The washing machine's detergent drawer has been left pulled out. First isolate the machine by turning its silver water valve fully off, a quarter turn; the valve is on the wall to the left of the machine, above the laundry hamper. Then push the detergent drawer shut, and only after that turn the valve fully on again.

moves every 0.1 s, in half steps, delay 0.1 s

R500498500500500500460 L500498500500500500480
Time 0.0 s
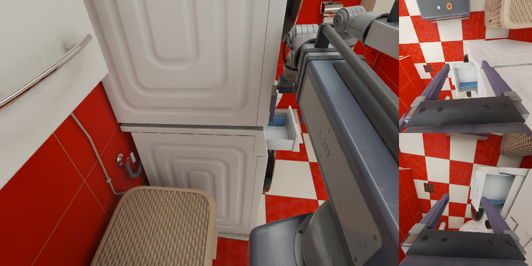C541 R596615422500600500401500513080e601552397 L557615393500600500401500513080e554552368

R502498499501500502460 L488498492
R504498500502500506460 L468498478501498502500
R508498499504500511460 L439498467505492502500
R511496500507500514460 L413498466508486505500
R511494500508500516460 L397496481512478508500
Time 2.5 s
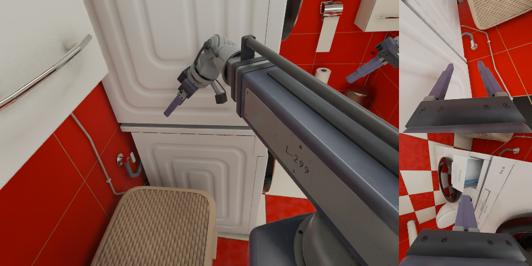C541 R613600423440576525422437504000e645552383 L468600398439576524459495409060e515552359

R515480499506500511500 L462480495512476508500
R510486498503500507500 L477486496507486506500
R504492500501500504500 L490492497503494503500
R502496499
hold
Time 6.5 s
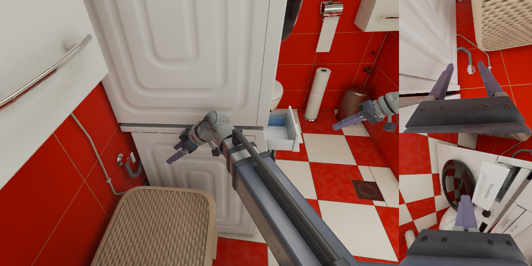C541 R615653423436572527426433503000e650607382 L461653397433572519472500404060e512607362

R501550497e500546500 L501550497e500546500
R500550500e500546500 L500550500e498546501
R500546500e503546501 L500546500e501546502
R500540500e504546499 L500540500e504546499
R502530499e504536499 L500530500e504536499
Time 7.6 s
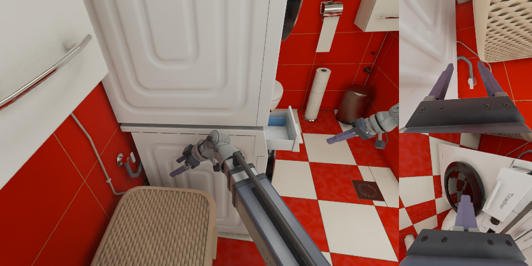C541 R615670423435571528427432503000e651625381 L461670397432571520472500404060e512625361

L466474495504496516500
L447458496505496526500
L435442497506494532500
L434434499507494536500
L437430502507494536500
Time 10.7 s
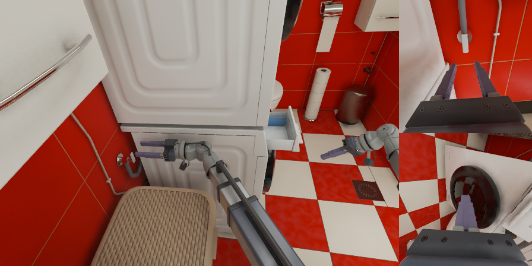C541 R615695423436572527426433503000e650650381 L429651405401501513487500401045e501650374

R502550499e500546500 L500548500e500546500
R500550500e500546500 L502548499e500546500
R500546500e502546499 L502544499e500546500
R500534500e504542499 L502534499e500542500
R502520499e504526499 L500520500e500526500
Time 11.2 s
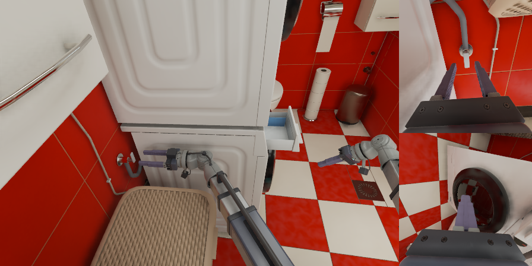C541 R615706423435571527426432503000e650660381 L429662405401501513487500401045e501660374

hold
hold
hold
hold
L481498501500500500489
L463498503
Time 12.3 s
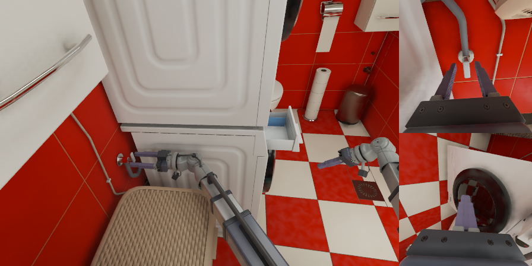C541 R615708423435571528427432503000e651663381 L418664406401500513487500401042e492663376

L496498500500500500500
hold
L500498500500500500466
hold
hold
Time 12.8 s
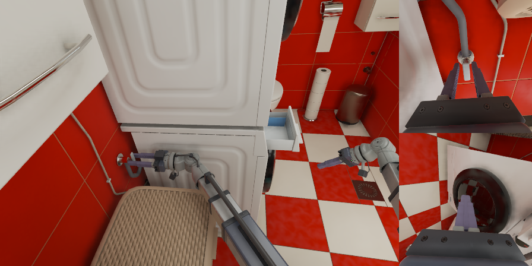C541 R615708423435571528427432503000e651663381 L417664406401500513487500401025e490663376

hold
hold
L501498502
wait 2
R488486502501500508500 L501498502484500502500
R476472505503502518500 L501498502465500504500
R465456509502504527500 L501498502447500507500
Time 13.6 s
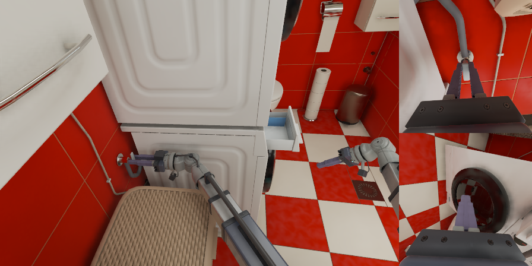C541 R614706423432568528430429502000e651663381 L417664406401500513487493401016e490663376

R459444511502504533500 L501498502433500508500
R457434512503504537500 L503498501427500510500
R464430511504504539500 L502496499427500510500
R468424512504504539500 L502496499424500509500
R473424512504504539500 L501496497424500509500
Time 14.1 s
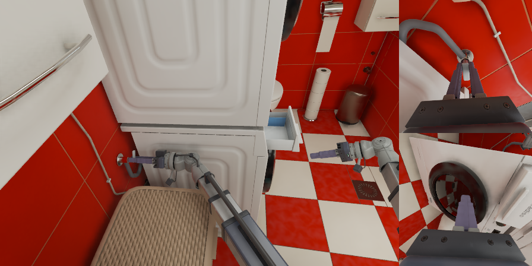C541 R604692426417545532454411503000e651663381 L417664406401500513490439422016e490663376

R478420510504504539500 L501496497424500509500
R484420508504504539500 L500494496425500511500
R488418509504506539500 L500494496425500511500
R493418509503506537500 L500492496427500510500
R498430507504504533500 L500490494438500510500
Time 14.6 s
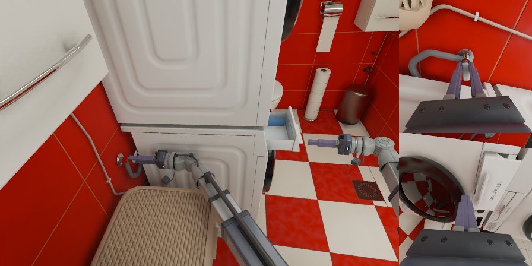C541 R599672429408514537486401501000e651663382 L417664407401501513496403475016e491663376

R502446506503502525500 L500490494452500509500
R503466501 L502488493472500506500
R504484499502500506500
R503492497
hold
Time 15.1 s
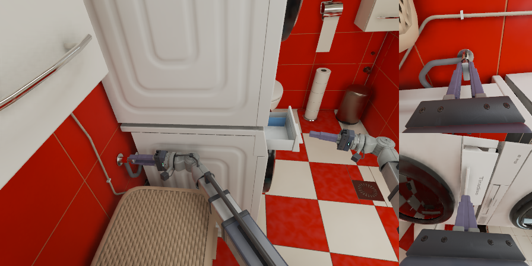C541 R598664431408500538500400500000e651663382 L417665407401501513499400501016e491663376

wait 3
R502496495 L500488494
R502494495501500502500
hold
R503496497
hold
hold
R479496501
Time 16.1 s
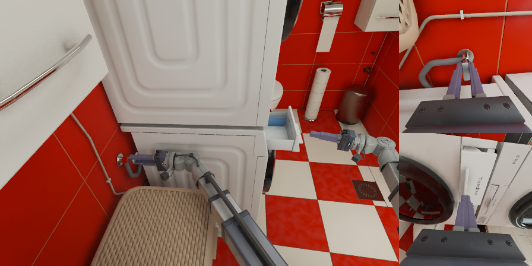C541 R599663430408500538500400500000e651663382 L417665407401501513499400501016e491663376

R455496504
R434496505
R426496506
R422496508
R417496507
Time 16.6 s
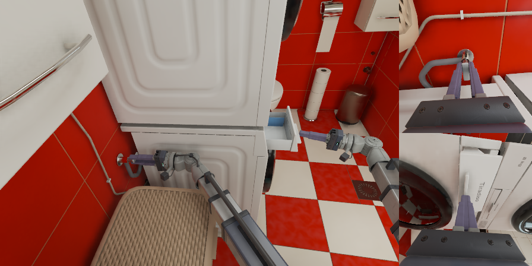C541 R586663432408500538500400500000e641663383 L417665407401501513499400501016e491663376

R419496507
R421496506
R432496506
R446496505
R463496503
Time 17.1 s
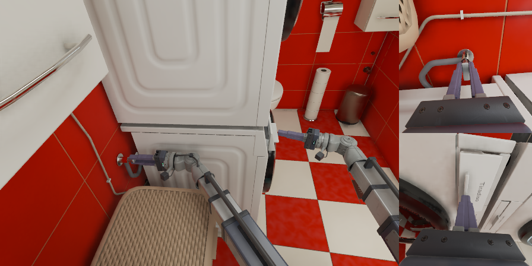C541 R566663435408500538500400500000e624663385 L417665407401501513499400501016e491663376

R475496501
R487496499
hold
hold
R512496493 L502488493520500501500
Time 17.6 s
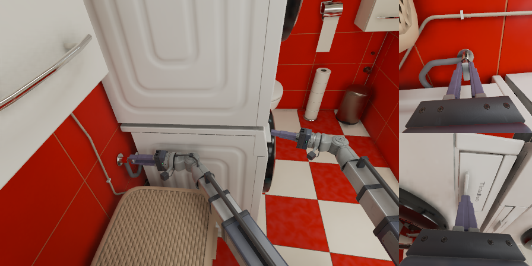C541 R560663435408499538500400500000e620663386 L417665407401501513499400501016e491663376

R532496488500500500540 L502488493546500498500
R557496481500500500540 L502488493579498494500
R573496477500500500540 L500490494601498490500
R579496477500500500540 L500490494611498489500
R579498477500500500540 L500492494613498488500
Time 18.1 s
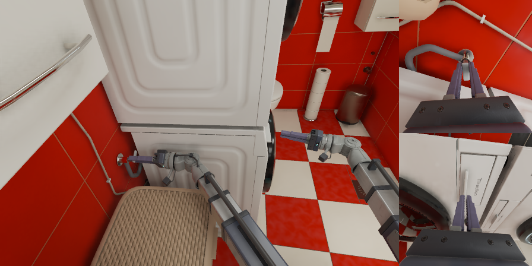C541 R574663431408500538500400500013e631663382 L417664407401500514491421440016e490663376

R579498477500500500540 L500494496615498487500
R577498478500500500540 L500496496613500488500
R566498482500500500540 L501496497596500490500
R546498487500500500540 L502498499570500493500
R525498493 L500498500541500495500
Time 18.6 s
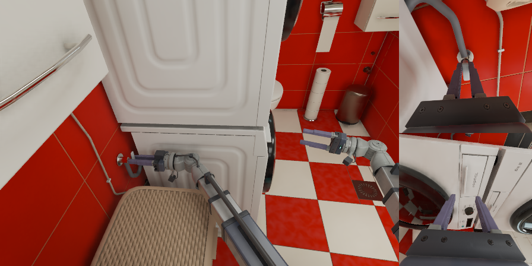C541 R590663426408500538500400500054e643663378 L417663406401500513487491401016e490663376

R509498497 L501498502
hold
hold
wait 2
R501498502
R499498503
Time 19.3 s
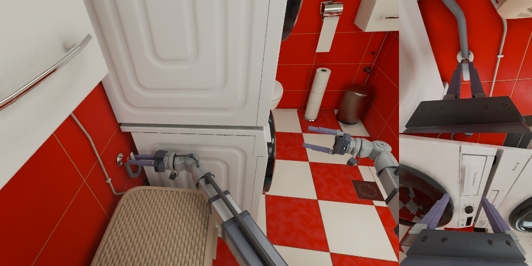C541 R592663426408500538500400500080e646664377 L417663406401500513487501401016e490664376

R499498503
hold
hold
hold
L501498502504500499516
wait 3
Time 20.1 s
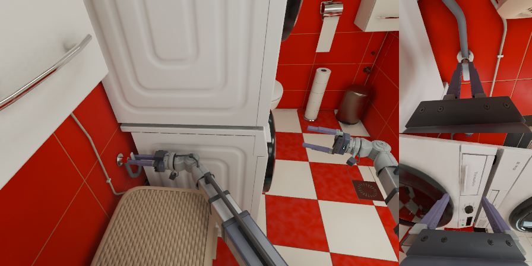C541 R592663426408500538500400500080e646664377 L417664406401500513487501401019e490664376

hold
L502496499
L512496498500500500540
L531498493500500500540
L555498488500500500539
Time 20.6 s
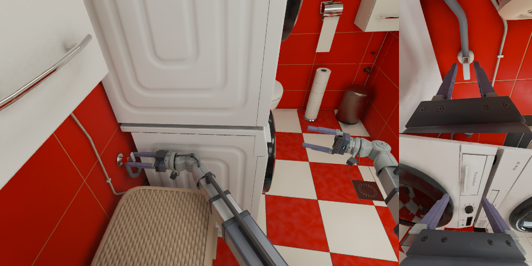C541 R592663426408500538500400500080e646664377 L418663406401499513487502401045e491664376

L577498482
L589496480
L592498479
L582498480
L565498485
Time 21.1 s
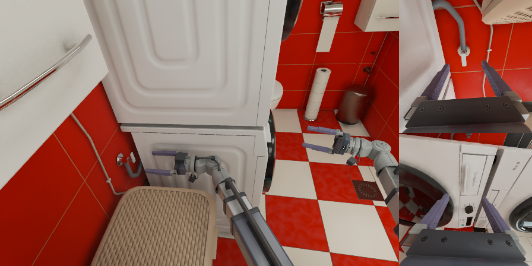C541 R592663426408500538500400500080e646664377 L439663401401500513487502401080e507664370

L541498491
L520498497
hold
hold
hold
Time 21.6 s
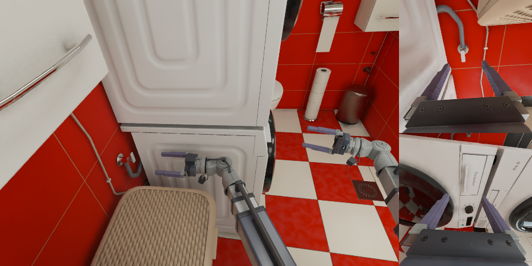C541 R592663426408500538501400500080e646664377 L446663399401500513487502401080e515664367

hold
hold
hold
hold
hold
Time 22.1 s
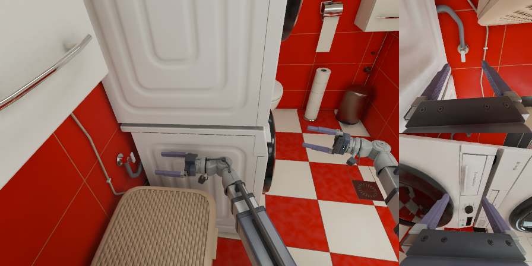C541 R592663426408500538501400500080e646664377 L446663399401500513487502401080e515664368

hold
hold
hold
hold
hold
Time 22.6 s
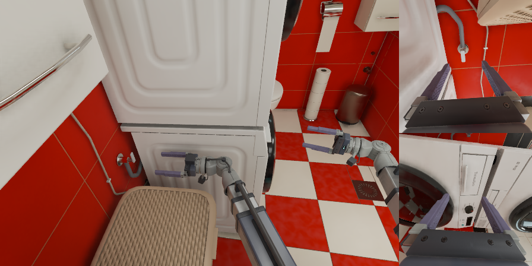C541 R592663426408500538501400500080e646664377 L446663399401500513487502401080e515664368

done
